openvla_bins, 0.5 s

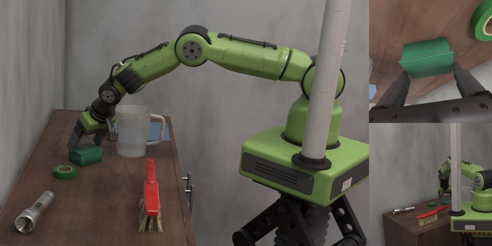R -293 60 1535, -46 66 59, -68 16 -71, 82. Camera 602, 9 -95 -30

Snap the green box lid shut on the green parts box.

128 134 130 129 128 128 195
